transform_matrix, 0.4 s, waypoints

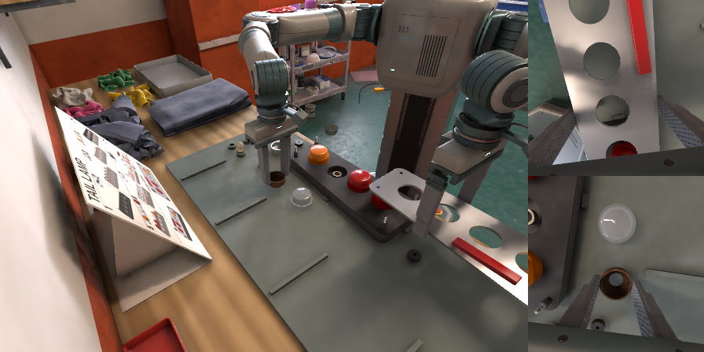R 730 -119 52, 0 0 -100, 96 -27 0, 50. L 695 263 106, 0 0 -100, 95 -31 0, 122. Base. Camera 1211 284 546, -58 -53 -62, -64 77 -7
right matrix: 0.270 0.963 -0.001 0.730 0.963 -0.270 -0.003 -0.119 -0.003 0.000 -1.000 0.052; gripper: 0.050
left matrix: 0.311 0.950 0.001 0.695 0.950 -0.311 -0.001 0.263 0.000 0.001 -1.000 0.106; gripper: 0.122
base: 0.000 0.000 0.000

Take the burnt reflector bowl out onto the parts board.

right matrix: 0.270 0.963 0.000 0.731 0.963 -0.270 -0.004 -0.119 -0.004 0.001 -1.000 0.041; gripper: 0.046
left matrix: 0.311 0.950 0.002 0.695 0.950 -0.311 0.002 0.263 0.002 0.001 -1.000 0.106; gripper: 0.112
